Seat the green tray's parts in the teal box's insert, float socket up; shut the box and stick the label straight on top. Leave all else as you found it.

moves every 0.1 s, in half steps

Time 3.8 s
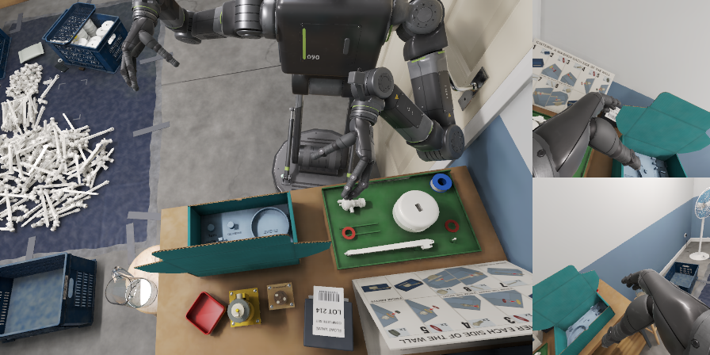C565 R407640386548554430419495441096t515488623i521606624m504606625r487607622l472604602e405681479 L514657318424544452449506586096t515512623i521394624m504394625r487393622l472396602e593693355

R502458496502500501500e494464489 L503460497e477484522
R502458496e495464487 L502458496e472484522
R502456496e496466485 L501458498e469486525
R503458497e499468484 L501460498e464490530
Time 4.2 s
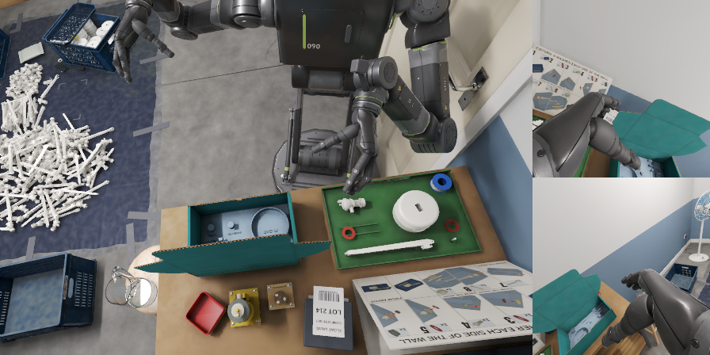C565 R407632386547554431419495441096t515488623i521606624m504606625r487607622l472604602e404674476 L514649318424544453450506586096t515512623i521394624m504394625r487393622l472396602e588690359

R503464497e503474484 L502468496e464496536
R502476496e504486482 L502480496e461506537
R502490496501500498500e501500483 Le463514529
hold
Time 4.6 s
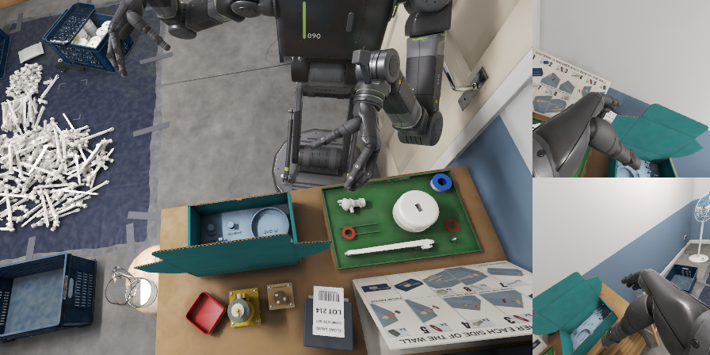C565 R407627386548554431419495441096t515488623i521606624m504606625r487607622l472604602e404671473 L514644318424545453450505586096t515512623i521394624m504394625r487393622l472396602e581690366

hold
hold
hold
Rt503501500i500499500m500499500r500499500l500499500
Rt499512502i501500500m500485501r500490501l500490505
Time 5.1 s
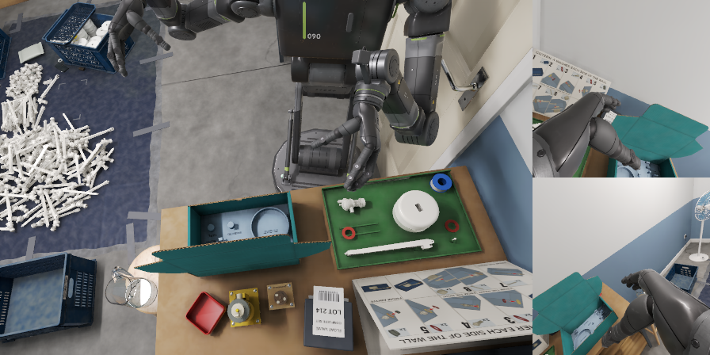C565 R407627386548554431419496441096t516488623i521605624m504606625r487607622l472604602e404671472 L514644318424544453449506586096t515512623i521394624m504394625r487393622l472396602e580691367

Rt498523502i500499500m500483501r499483503l497486506
Rt497538502i500496501m499486502r497483502l496485506
Rt500538499i500496501m499484499r497483501l497485504
Rt502535495i500496501m500484498r498483500l498485503
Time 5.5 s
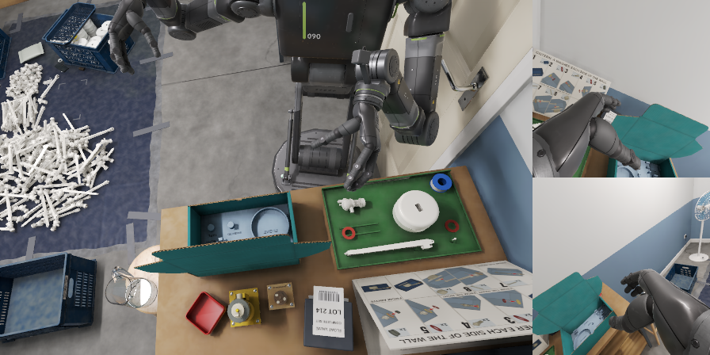C565 R407627386548554431419496441057t514523626i521602625m503588627r485587624l468587609e404671472 L514644318424544452449506586096t515512623i521394624m504394625r487393622l472396602e580691367

Rt505532491i500496500m501484497r500484499l499485502
Rt504523493m501485496r502484497l501485501
Ri500497500m501485495r502485496l503486500
Ri500494500m501486494r502485495l505487499
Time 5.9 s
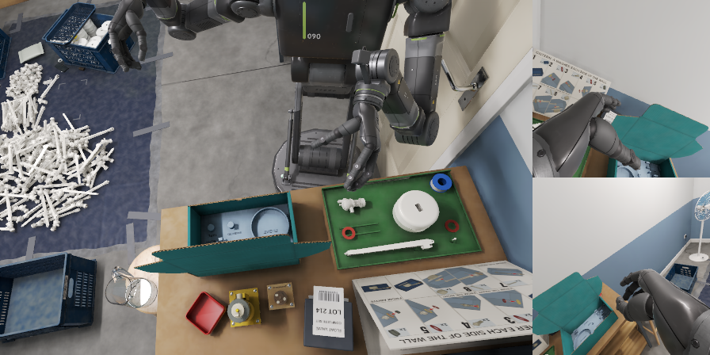C565 R407627386548554431419496441012t518555618i521598625m504567622r486567621l469568611e404671472 L514644318424544452449506586096t515512623i521394624m504394625r487393622l472396602e580691367

Ri500494500m500486493r502486494l506487498
Ri500495500m500487492r502486494l506488497
Rm500488492r502487493l505488496
Rm501488491r502487492l505488495
